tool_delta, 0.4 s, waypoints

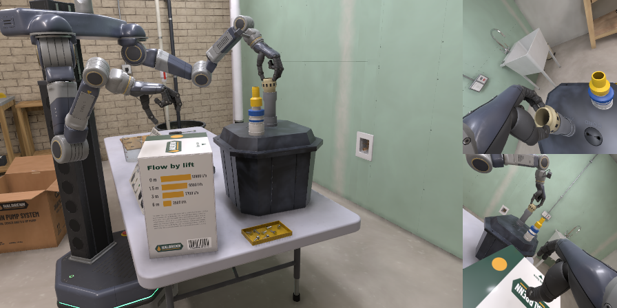R -216 172 1080, 39 91 17, 83 -42 37, 67, tips 15 6 125, 24 88 125, 7 87 125, -10 40 66, -21 39 59. L 146 91 1383, 0 100 0, -87 0 50, 35, tips 14 -21 124, 23 -71 125, 6 -71 125, -10 -40 64, -21 -40 58. Base. Camera 1107, -1 28 96, 100 4 0

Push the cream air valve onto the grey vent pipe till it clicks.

R500500500500500500501t501499499i500500501m499500500r500500500l500500500 L500500501500500500484t506455481i497525491m499524490r500500495l501500497 B500500500
